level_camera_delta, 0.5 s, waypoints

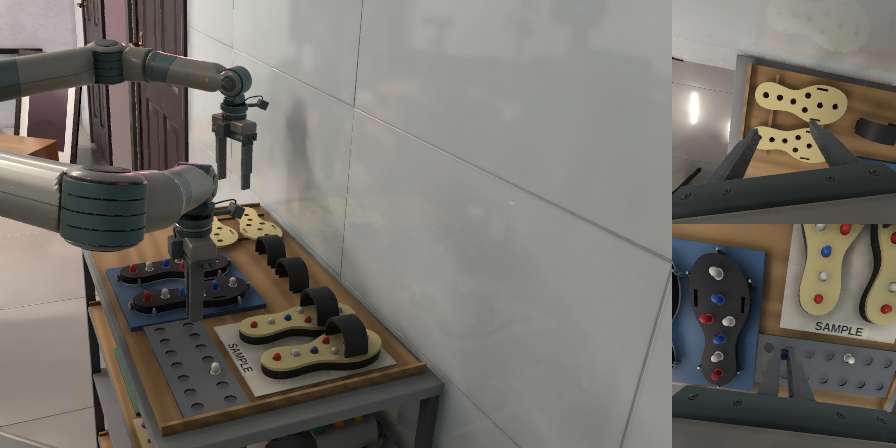R -223 662 1143, 0 100 1, 44 1 -90, 12. L -230 590 1718, 0 100 0, 71 0 -70, 90. Base. Camera 726, 3 38 93, 100 -7 0

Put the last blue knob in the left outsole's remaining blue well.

R468482691500500500488 L500501501 B500500500
